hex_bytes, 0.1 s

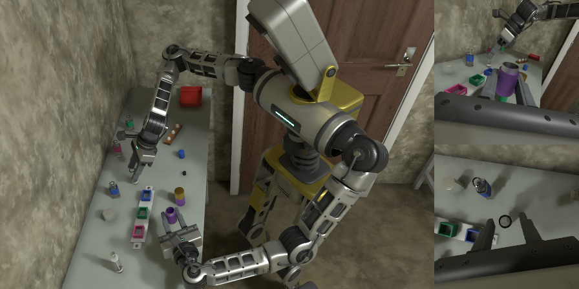R -295 907 784, -44 88 -19, -39 0 92, 46. L -143 870 581, -38 0 92, 92 -1 38, 30. Base. Camera 969, 0 71 71, 100 1 0

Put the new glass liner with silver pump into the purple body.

8037FF7AC800800800952800800800800800800FFF800800800
